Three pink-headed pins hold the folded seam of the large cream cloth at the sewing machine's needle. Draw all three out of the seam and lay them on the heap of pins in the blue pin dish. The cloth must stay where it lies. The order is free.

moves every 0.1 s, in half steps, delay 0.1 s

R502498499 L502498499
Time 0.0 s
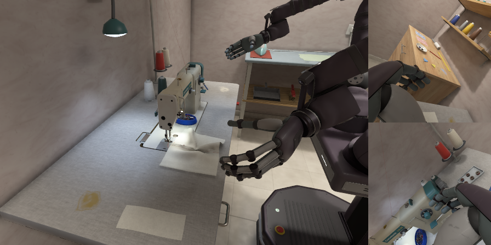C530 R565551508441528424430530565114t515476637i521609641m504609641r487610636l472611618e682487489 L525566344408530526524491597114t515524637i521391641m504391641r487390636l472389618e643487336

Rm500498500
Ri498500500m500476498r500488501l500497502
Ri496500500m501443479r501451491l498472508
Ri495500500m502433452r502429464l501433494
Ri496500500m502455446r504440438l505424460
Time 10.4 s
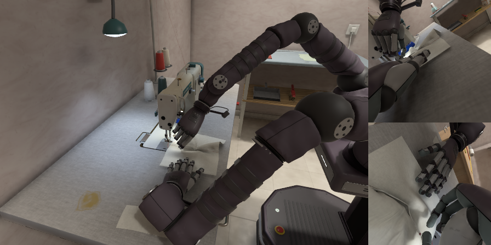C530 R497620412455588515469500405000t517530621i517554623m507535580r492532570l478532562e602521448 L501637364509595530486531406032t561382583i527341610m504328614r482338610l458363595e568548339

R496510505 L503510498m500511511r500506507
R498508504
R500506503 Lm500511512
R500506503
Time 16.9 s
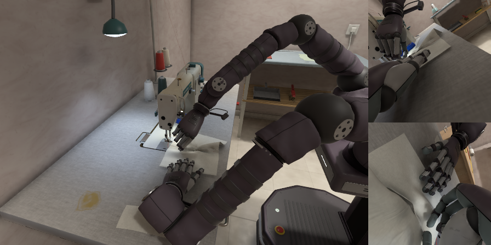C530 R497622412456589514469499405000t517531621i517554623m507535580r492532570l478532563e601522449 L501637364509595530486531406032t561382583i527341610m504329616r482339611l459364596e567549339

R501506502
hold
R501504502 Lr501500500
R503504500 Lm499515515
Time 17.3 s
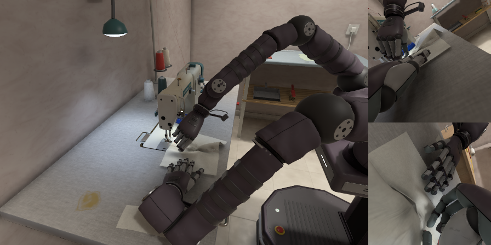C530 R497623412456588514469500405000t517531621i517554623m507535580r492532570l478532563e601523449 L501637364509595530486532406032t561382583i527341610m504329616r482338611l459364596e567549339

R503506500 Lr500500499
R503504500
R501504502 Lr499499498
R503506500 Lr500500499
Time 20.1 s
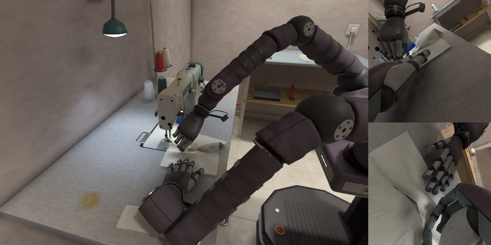C530 R497624412456588514469500405000t517534621i518547622m507535576r492532567l478532560e600523449 L501637364509595531486532406032t561382583i527341610m504329616r482339611l459364596e567549338

Rm500500496r500501496l500501497 Lm500517516r499502501
Rt500502499i500498499l500501497
Rt500503499i500497499m500501497r499501497l500501497
Rt500504498i500496498m500501497r499501497l500501497
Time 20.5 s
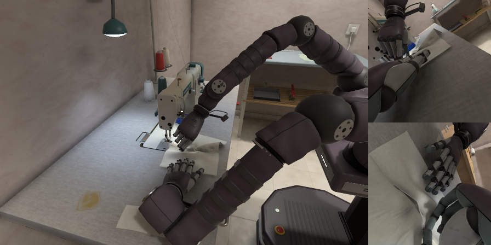C530 R497624412456588514469500405000t517535621i518546622m507535572r491533563l478533556e600523449 L501637364509595531486532406032t561382583i527341610m504329616r481340611l459364596e567549339

Rm500501497 Lr500501502
Ri501496498m500501497r500501497l500501498
Rm500501497r500501498 Lr500500501
Rr500502498l499501498
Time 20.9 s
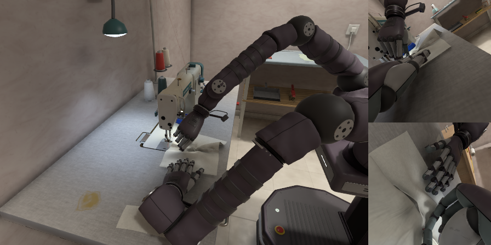C530 R497624412456588514469500405000t517534621i518546622m507536569r491535560l478534554e600523449 L501637364509595531486532406032t561382583i527341610m504329616r481339611l459364596e567549338

R501496502 Lr501501501
R504494502 Lr501501501
R504490502
R503488500
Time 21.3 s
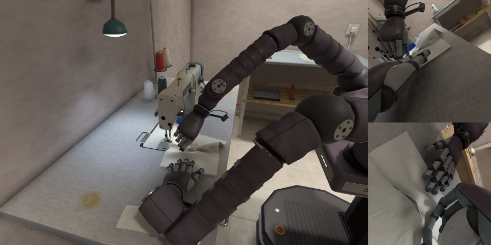C530 R497623412456588514469500405000t517534621i518546622m507537567r491536558l477535552e601523449 L501637364509595531486532406032t561382583i527341610m504329616r482339611l459364596e567549338

R503486500m500500499
R503486500l500501500
R504484502m500501499
R504486502r500500499
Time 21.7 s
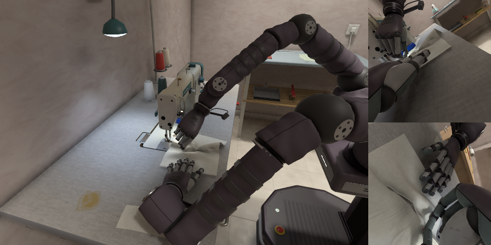C530 R498621412456588514469500405000t517534621i518546622m507537566r491536558l477535552e601522449 L501637364509595531486532406032t561382583i527341610m504329616r482339611l459364596e567549338

R503488500t500505498
Lr500500501
hold
hold
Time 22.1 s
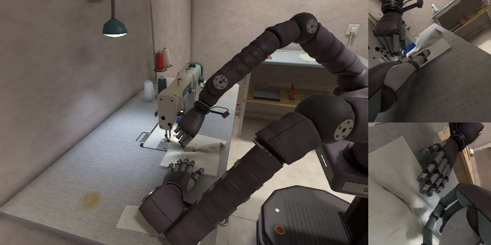C530 R498620412456588514469500405000t517535621i518546622m507538566r491536557l477536552e602521449 L501637364509595531486532406032t561382583i527341610m504329616r482338611l459364596e567549338

Ri501495497
Lr500500499
R506498501
R507498500t500506498 Lm500517516r500501500
R512496499
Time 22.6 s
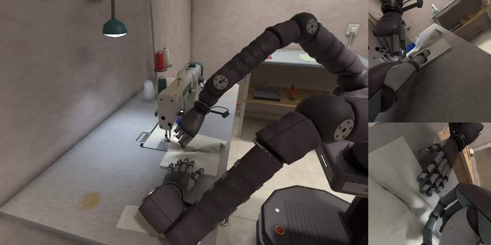C530 R498620412456588514469500405000t517535621i518546622m507538566r491536557l477536552e602521449 L501637364509595531486532406032t561382583i527341610m504329616r482339611l459364596e567549338

R513496498
R513496501
R512496506
R511496509
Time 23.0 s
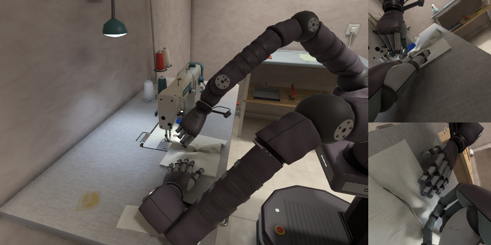C530 R500619412455588514469499405000t517535622i518546623m507538566r491536557l477536552e603519449 L501637364510595531486532406032t561382583i527341610m504329616r482339611l459364596e567549339

R509496513
R509496513
R509496516
R511496515 Lm499518516
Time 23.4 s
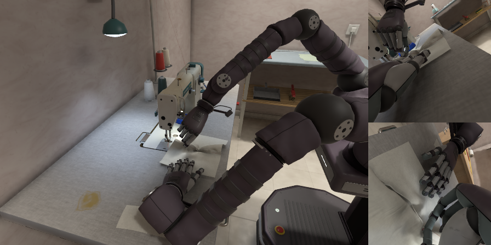C530 R501619413456588514469500405000t517535622i518546623m507538566r491536557l477536552e604518451 L501637364510595531486532406032t561382583i527341610m504329616r482339611l459364596e567549339

R511496515
R509498513
R509496513
R509496513
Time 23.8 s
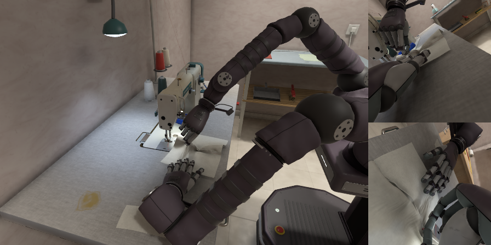C530 R502619415456588514469500405000t517535622i518546623m507538566r491536557l477536552e604517453 L501637364510595531486532406031t561382583i527341610m504329616r482339611l459364596e567549339

R509494513 L503512498
R511496515 Lm500518516
R511498515
R509498516 Lm500518517
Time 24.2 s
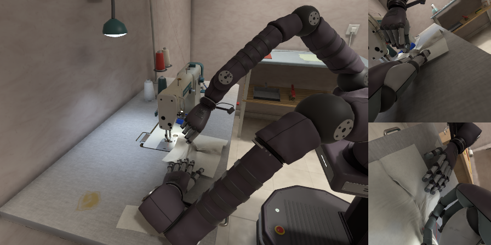C530 R504618417456588514469499405000t517535622i518546623m507538566r491536557l477536552e605516455 L501637364510595531486532406031t561382583i527341610m504329616r482339611l459364596e567549339

R509496516 Lm500519517
R508496514i501494496 Lm500519518
R508496511 Lm500519518
R500498500 Lr500500501
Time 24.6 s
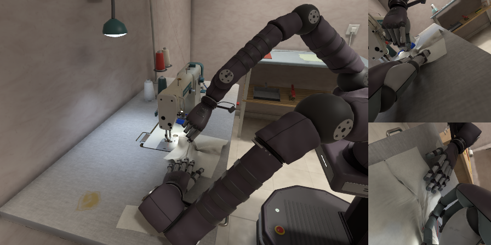C530 R505618419456588514469499405000t517536621i518547623m507538566r491536557l477536552e606514457 L501637364510595530485532406032t561382583i527341610m504329615r482339611l459364596e567549339

Lm499519518
hold
hold
hold
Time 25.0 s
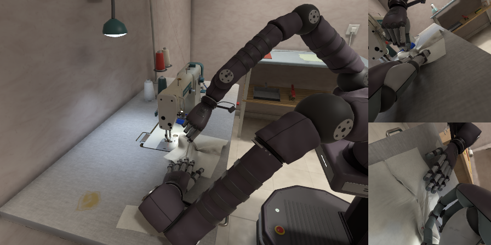C530 R505618419456588514468500405000t517536621i518547623m507538566r491536557l477536552e606515456 L501637364510595530485532406032t561382583i527341610m504329616r482338611l459364596e567549339

hold
R494500499
R488502497
R479506491
R472506486501500502500 Lm499520518
R473510480 Lr500501500
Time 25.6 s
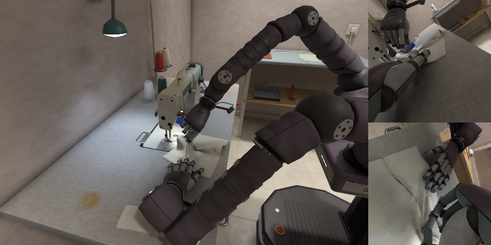C530 R502619418456589514468500405000t517536621i518547623m507538566r491536557l477536552e604517454 L501637364510595530485532406032t561382583i527341610m504329616r482338611l459364596e567549339

R473510477
R478512477 Lm499520518
R481512477
R490514483
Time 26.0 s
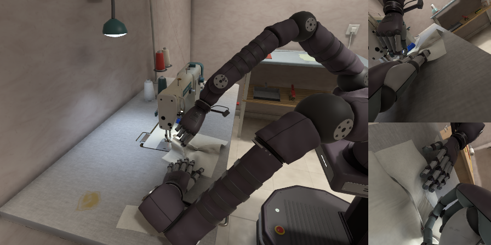C530 R498621415455588515468500405000t517536621i518547623m507538566r491536557l477536552e602521451 L501637364510595531485532406032t561382583i527341610m504329616r482339611l459364596e567549339

R495512489 L503512498487500499500
Rt500502498i500497497m500499503r500499503l501499502
Rt500496500i499504499m500497509r500498506l501497506
Rt499493500i498509500m500499510r501495509l500498507
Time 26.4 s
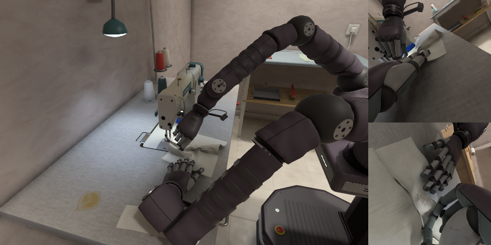C530 R496623412455588515468500405000t517536621i518547622m507537568r491536559l477535553e600523449 L501637364510595530485531406031t561382583i527341610m504329616r482339611l459364596e567549339

Rt499492501m500499510r501497509l500499506 L505514496
Rt499495501m500500506r500499507l500498505
Rm500500503 L505512496
Rm500500501l500499502
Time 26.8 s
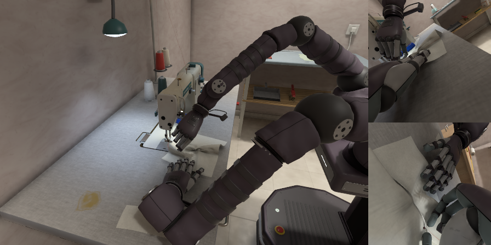C530 R496623412455588515468500405002t516528622i516556623m507535579r491532569l478533561e600523449 L501637364510595530485531406032t561382583i527341610m504329616r482339611l459364596e567549339

hold
R503494500 Lm499519518
R503490500
R504484499
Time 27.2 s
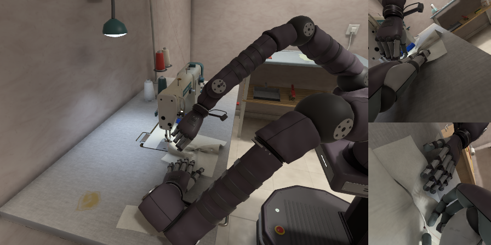C530 R496623412455588515468500405003t516528622i516556623m507535579r491532570l478532563e600523449 L501637364510595530485531406032t561382583i527341610m504329616r482339611l459364596e567548339

R507480500 L503512498
R509478499
R510480500
R507486500
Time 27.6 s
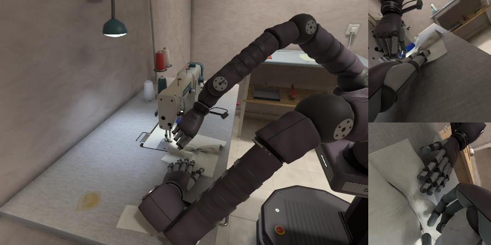C530 R497620412455588515469500405003t516528622i516556623m507535579r491532570l478532563e602521449 L501637364510595530485531406032t561382583i527341610m504329616r482339611l459364596e567549339

Lm500520518
hold
hold
hold
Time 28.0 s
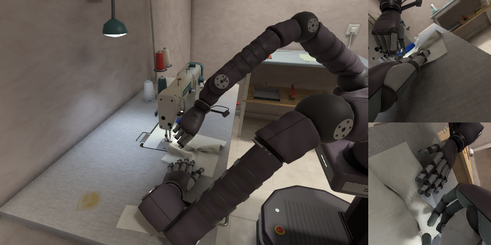C530 R498619412455588515468500405003t516528622i516556623m507535579r491532570l478532563e603520449 L501637364510595530485531406032t561382583i527341610m504329616r482339611l459364596e567549339

hold
hold
hold
hold
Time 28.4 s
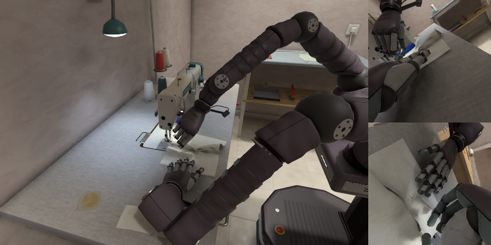C530 R498619412455588515468500405003t516528622i516556623m507535579r491532570l478532563e603520449 L501637364510595530485531406031t561382583i527341610m504330617r482339611l459364596e567549339

hold
hold
hold
hold
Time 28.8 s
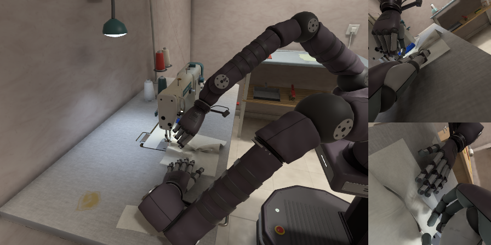C530 R498619412455588515468500405003t516528622i516556623m507535579r491532570l478532563e603520449 L501637364510595530485531406031t561382583i527341610m504330617r482339611l459364596e567549339

hold
R517494510 Lm499519517
R533490521499502498500
R556486536499504496500
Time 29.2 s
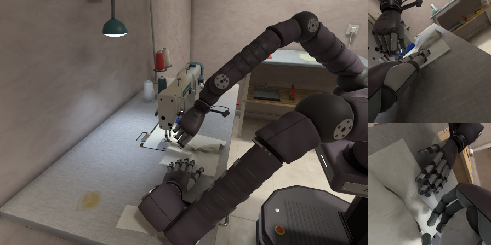C530 R499618412455588515468500405003t516528622i516556623m507535579r491532570l478532563e604518450 L501637364510595530485531406031t561382583i527341610m504329616r482339611l459364596e567549339

R574486547498506494500
R584494558498506494500
R585504562498506494500
R573520556498504494500
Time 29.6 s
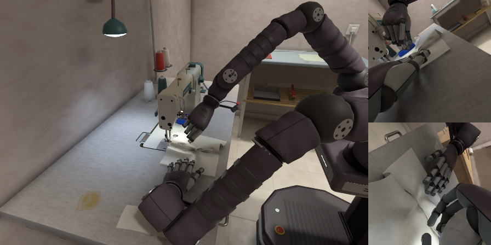C530 R510617420458589515465500406003t516528622i516556623m507535579r491532570l478532563e610510459 L501637364510595530485531406031t561382583i527341610m504329616r482339611l459364596e567549339

R556530543
R536534528499502496500
R518530514
R508520504
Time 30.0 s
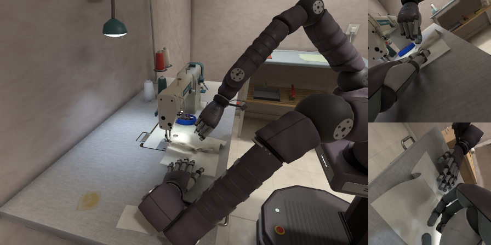C530 R519621427460590515464500407003t516528622i516556623m507535579r491532570l478532563e612509465 L501637364510595530485531406031t561382583i527341610m504329616r482339611l459364596e567549339

hold
hold
hold
hold
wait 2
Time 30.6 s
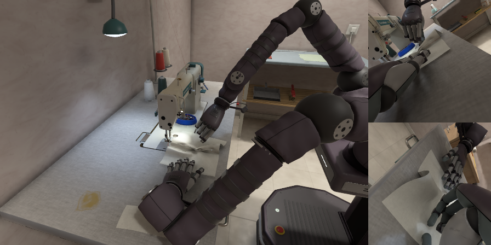C530 R520624427461591516464500407003t516528622i516556623m507535579r491532570l478532563e611510465 L501637364510595530485531406031t561382583i527341610m504329616r482339611l459364596e567549339

R501500502
R501502502
R501504502
R501504502
R501504502 Lm500519517
R501504502
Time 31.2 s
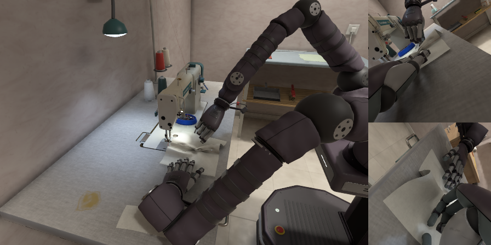C530 R520624427461591516464500407003t516528622i516556623m507535579r491532570l478532563e610510465 L501637364510595530485531406031t561382583i527341610m504329616r482339611l459364596e567549339

R501504504500498500500
R499504508500496500500t501500500 Lm500518517
R498506514500494500500
R496504518498494501500
R495502521498494501500
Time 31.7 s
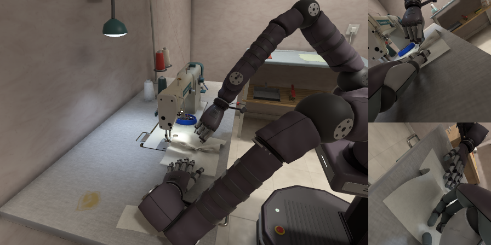C530 R519625428461591515465500406002t516529621i517556622m507535579r491532570l478532563e610511467 L501637364510595530485531406032t561382583i527341610m504329616r482339611l459364596e567549339

R497502522500494500500
R497502522500492500500
R497502520500492500500i500500501
R495502521500492500500t500498501 Lm500519517
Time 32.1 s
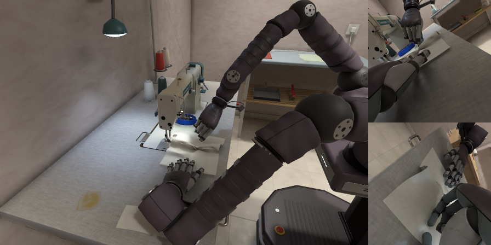C530 R518625431460591513469500405002t517529621i517556622m507535579r491532570l478532563e609512471 L501637364510595530485531406032t561382583i527341610m504329616r482339611l459364596e567549339

R497502517500494500500
R497504517500496500500
R499504513500496500500i500501501
Lm499519517
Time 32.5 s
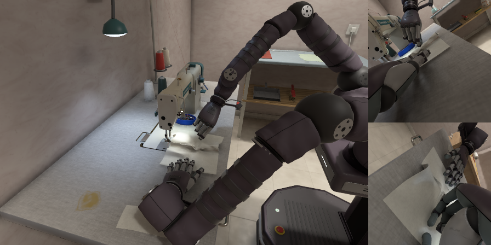C530 R517625434459590512472500404003t517528621i517556623m507535579r491532570l478532563e609513474 L501637364510595530485531406031t561382583i527341610m504329616r482339611l459364596e567549339

hold
Ri499500501 Lm499519518
Rt500499501
hold
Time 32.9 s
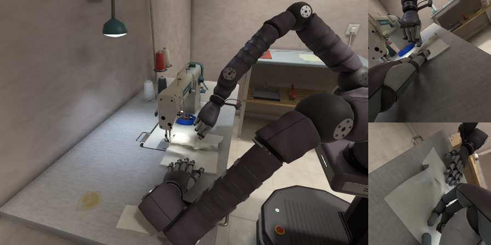C530 R517625434459590511473500404003t516528621i517556623m507535579r491532570l478532563e609513475 L501637364510595530485531406031t561382583i527341610m504329616r482339611l459364596e567549339

hold
R502504503
R502502506500498500500
R504502509 Lm500519518
R504504512500496500500
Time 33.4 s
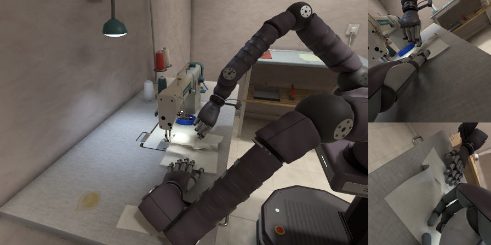C530 R517624435459590511474500403003t516528622i516556623m507535579r491532570l478532563e609514476 L501637364510595530485531406032t561382583i527341610m504329616r482339611l459364596e567549339

R507504512500494500500
R507502512
R507502512500496500500
R505504511500496500500 Lm500519517
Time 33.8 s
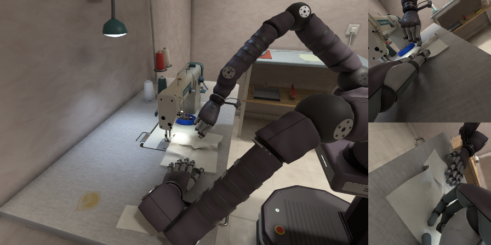C530 R518624436458590510477500403003t516528622i516557623m507535579r491532570l478532563e609514478 L501637364510595530485531406032t561382583i527341610m504329616r482339611l459364596e567549339

R504504509500496500500
Ri500499499 Lm499520517
hold
hold
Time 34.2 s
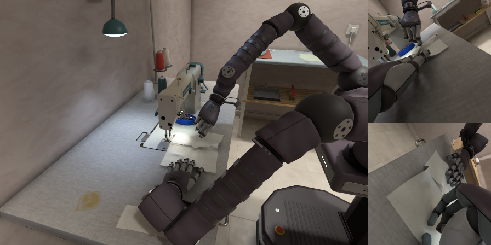C530 R518624437458590509478500402003t516528622i516557623m507535579r491532570l478532563e609514479 L501637364510595530485531406031t561382583i527341610m504329616r482339611l459364596e567549339

Rt500499500i500499500 Lm500520518
R502502503
hold
R502500503t501499501
R502496503
R502486503 Lm499520519
R502474503i500498500
R493462488t500501500i500499500
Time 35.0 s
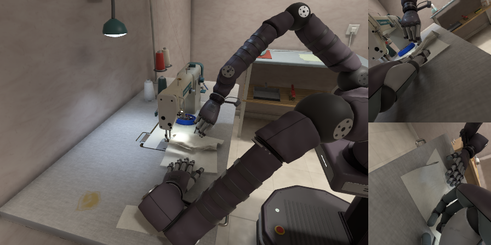C530 R518623437458590509478500402003t517528622i516556623m507535579r491532570l478532563e610513479 L501637364510595530485531406032t561382583i527341610m504329616r482339611l459364596e567549339

R480458470501500504500i500499500
R465464449503500508500t500502499i501498499r500500499
R455478431503500510500t500504498i501496498m500500497r500500497l500500498
R446492426504500512500t499501499i500498499m499500500r501500500l500500499 Lm500520518
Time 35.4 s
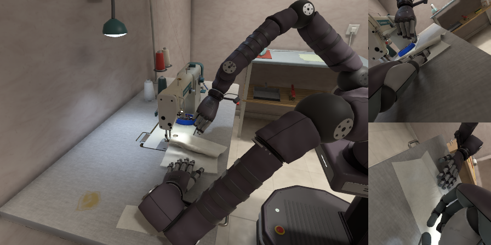C530 R514618432456589510478500402001t517529622i517554623m507535579r491533570l478532563e611512476 L501637364510595530485531406031t561382583i527341610m504329617r482339611l459364596e567549339

R441502426504498512500t500503499i500497499m500500499r500500499l500500498
R440510432503498510500t500498501i500501501m500500502r500500502l500500501
R443516445501500509500t500501500i500498500m500500501r499500500
R452518458500500507500t500499501i500501501m500500502r500500501
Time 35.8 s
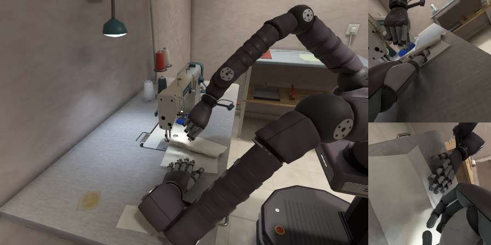C530 R504618420451587511479501402000t517531621i517553622m507535579r491532569l478532562e605516465 L501637364510595530485531406031t561382583i527341610m504329616r482339611l459364596e567549339

R464516472
R478510484
R490504493 Lm499520517
hold
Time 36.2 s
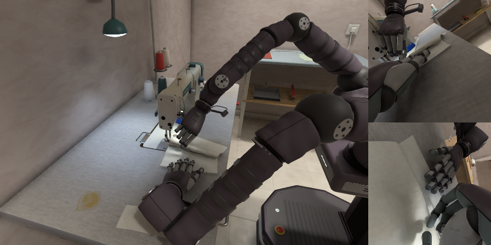C530 R498621415449585511479500402000t517530622i517553623m507535580r491532570l478532562e601521459 L501637364510595530485531406031t561382583i527341610m504329616r482339611l459364596e567549339

hold
hold
Lm499520518
R503496500
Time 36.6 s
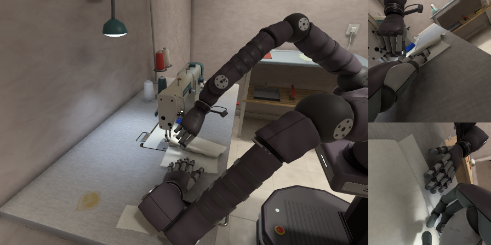C530 R497621415449585511479500402000t517530622i517553623m507535580r491533570l478532562e601522459 L501637364510595530485531406031t561382583i527341610m504330616r482339611l459364596e567548339

R510484497 L503506498
R523468501 L503496498
R548448515500504500500 L503480498
R572438537499506498500 L506464501488498501500
